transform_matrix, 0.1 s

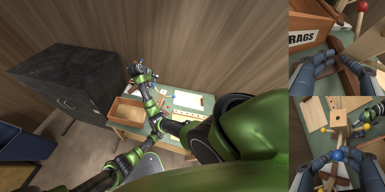R 564 -280 330, -12 -36 -93, -60 77 -22, 8, tips 0 -13 144, 12 14 145, -12 10 144. L 470 -277 62, 91 -10 -39, 9 -89 44, 9, tips 0 14 145, 12 -13 147, -12 -12 147. Camera 100 -25 882, 56 -22 -80, -36 -93 0
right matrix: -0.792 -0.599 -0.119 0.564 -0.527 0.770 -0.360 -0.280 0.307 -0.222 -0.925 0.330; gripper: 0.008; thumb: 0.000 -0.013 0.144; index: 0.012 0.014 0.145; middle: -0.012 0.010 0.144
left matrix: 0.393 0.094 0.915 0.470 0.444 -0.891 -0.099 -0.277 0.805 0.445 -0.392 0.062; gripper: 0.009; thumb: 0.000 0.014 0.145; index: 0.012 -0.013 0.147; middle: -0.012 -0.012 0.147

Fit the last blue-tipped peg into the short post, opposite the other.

right matrix: -0.793 -0.598 -0.117 0.560 -0.528 0.770 -0.358 -0.285 0.305 -0.222 -0.926 0.322; gripper: 0.000; thumb: 0.000 0.013 0.129; index: 0.012 -0.009 0.133; middle: -0.012 -0.009 0.135
left matrix: 0.394 0.095 0.914 0.471 0.447 -0.889 -0.101 -0.275 0.803 0.448 -0.393 0.054; gripper: 0.017; index: 0.012 -0.013 0.146; middle: -0.012 -0.027 0.150
